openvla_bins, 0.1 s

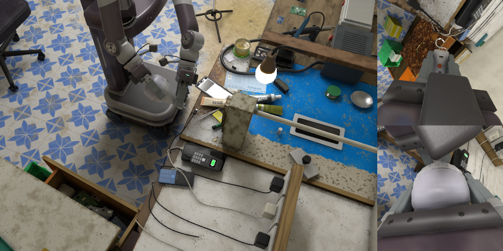R -101 -118 1139, 64 71 29, 14 27 -95, 94. L -37 -83 1157, -23 95 22, 15 26 -95, 28. Camera 1771, 1 -53 -85

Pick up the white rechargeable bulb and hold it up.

128 128 128 128 128 128 255 128 128 128 128 128 128 50
